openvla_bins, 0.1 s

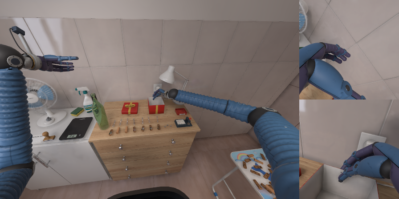R 41 -12 941, -61 52 61, -2 -77 64, 0, tips 15 35 144, 23 50 142, 6 49 142, -10 49 138. L -417 -206 544, 66 -26 70, 73 -1 -69, 116, tips 15 27 139, 23 -111 142, 6 -111 142, -11 -112 137. Camera 604, 0 -83 -56

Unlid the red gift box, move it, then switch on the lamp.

128 128 128 128 128 128 1 128 128 128 128 128 128 128 128 128 128 128 128 128 128 128 128 128 128 255 128 128 128 128 128 128 128 128 128 128 128 128
